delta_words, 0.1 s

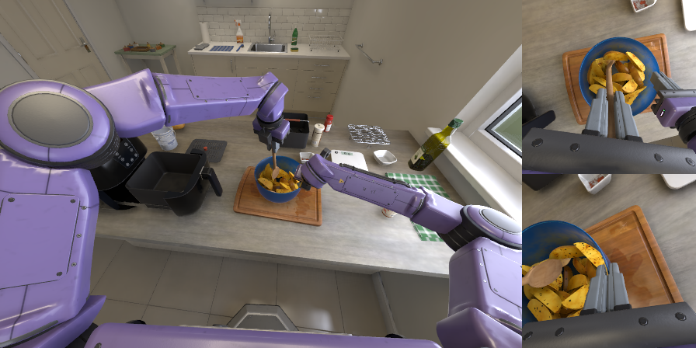R 168 521 437, 6 84 54, 92 17 -36, 5. L 41 373 459, 12 95 29, 85 5 -52, 11. Base. Head 2 48. Camera 641, 0 74 67, 100 0 0

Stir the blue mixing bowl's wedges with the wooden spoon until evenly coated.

R right 1 tipaway 0 close 2 L left 16 up 3 near 9 tipnear 1 ccw 1 tipleft 6 close 11 B500500500
